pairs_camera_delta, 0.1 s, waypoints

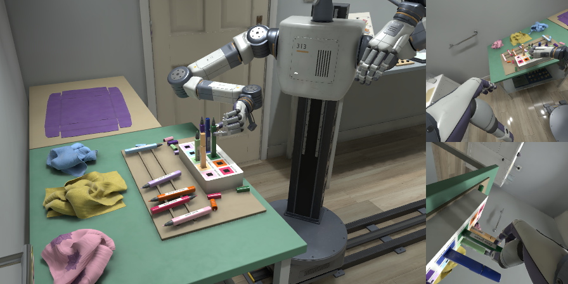R 7 -33 1204, -90 35 -26, 40 40 -83, 4, tips 15 35 124, 16 61 125, 7 45 65, -10 42 58, -22 41 52. L 434 -192 1035, 0 78 63, 79 -38 47, 96, tips 15 12 123, 21 -106 124, 4 -106 125, -13 -107 122, -28 -104 102. Base. Camera 1456, 0 -89 -45

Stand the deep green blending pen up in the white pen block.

R: position x=+0 y=+19 z=+9 grip=-4 thumb thumb_x=+1 thumb_y=+7 thumb_z=-2 index index_x=+1 index_y=-7 index_z=-2 middle middle_x=+0 middle_y=+0 middle_z=+0 ring ring_x=+0 ring_y=-1 ring_z=+1 little little_x=+0 little_y=+0 little_z=+0 | L: position x=+0 y=+0 z=+0 rotation rx=+0.0 ry=-0.2 rz=-0.2 | base forward=+0 left=+0 turn_left=+0.0
